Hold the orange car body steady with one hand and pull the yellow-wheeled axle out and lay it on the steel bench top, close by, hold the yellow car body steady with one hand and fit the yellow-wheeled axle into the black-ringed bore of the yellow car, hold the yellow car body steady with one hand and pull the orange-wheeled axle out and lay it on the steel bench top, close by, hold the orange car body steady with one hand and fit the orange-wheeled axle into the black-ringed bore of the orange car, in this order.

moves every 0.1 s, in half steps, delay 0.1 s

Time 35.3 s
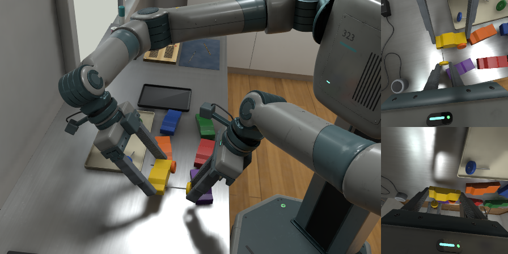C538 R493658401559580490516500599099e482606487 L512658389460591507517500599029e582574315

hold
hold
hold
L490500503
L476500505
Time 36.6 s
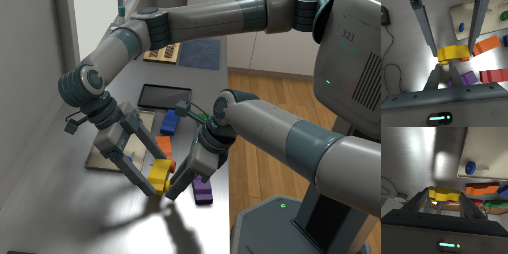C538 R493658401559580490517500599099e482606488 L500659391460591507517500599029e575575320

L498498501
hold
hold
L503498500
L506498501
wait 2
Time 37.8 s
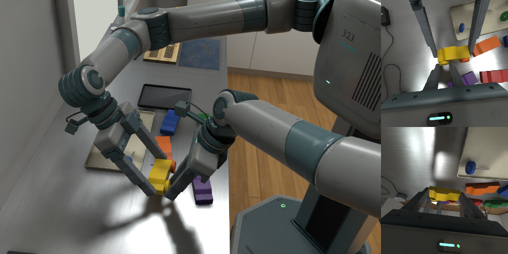C538 R493658401559580490516500599099e482606487 L501659392460591507516500599040e575575320

hold
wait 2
L512496499
L520492497
L528490496
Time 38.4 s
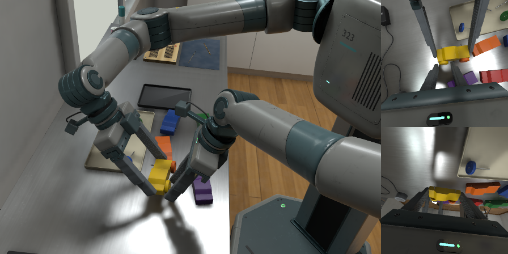C538 R493658401559580490517500599099e482606487 L502659391460591507516500599040e576575319

L528490501
L524492522
L518494547502500499500
L512494569
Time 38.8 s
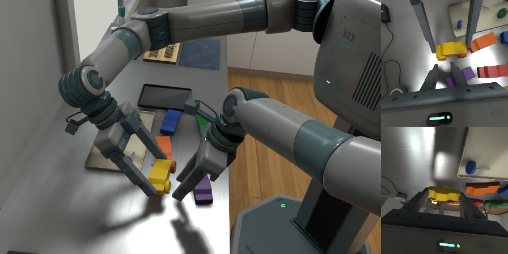C538 R493658401559580490517500599099e482606488 L506658394460591507516500599040e576574320

L511496577
L511496567
L509498551e470492536
L508498530e483492521
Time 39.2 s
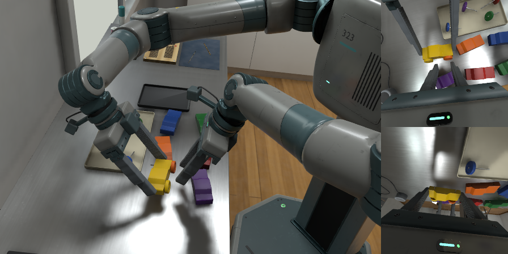C538 R493658401559580490516500599099e482606487 L507657405461592507516499599040e570574326

Le491496512
L504498505
hold
hold
hold
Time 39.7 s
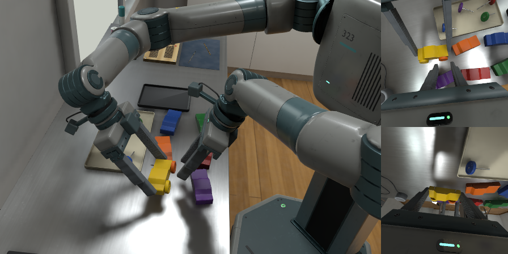C538 R493658401559580490517500599099e482606487 L507657407461592507516499599040e569573328

hold
L494502499499500498500
L486504501
L480506503
L480504503
L487502503
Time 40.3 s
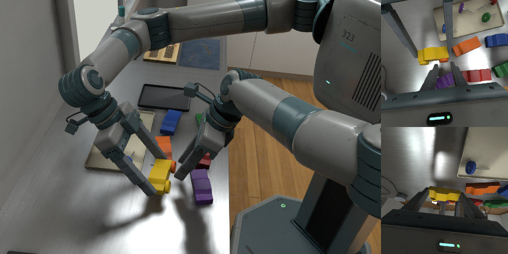C538 R493658401559580490517500599099e482606487 L505658407461592507516499599040e567574329

hold
hold
hold
L503498500500500500478
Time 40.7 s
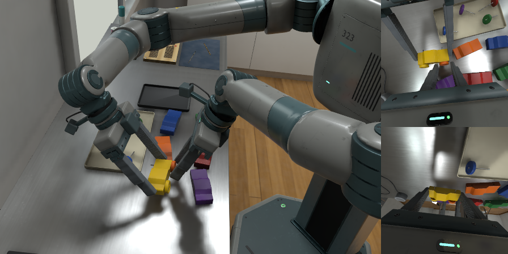C538 R493658401559580490517500599099e482606487 L503659407461592507516499599040e567574330

hold
hold
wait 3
L512496499
L522494496
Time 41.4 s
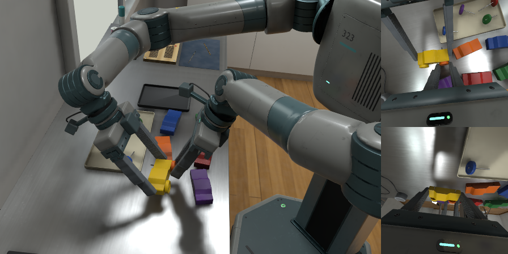C538 R493658401559580490516500599099e482606487 L503659407462592507517499599029e567574330

L536494495
L547492492
L553492490
L555492490502500499500
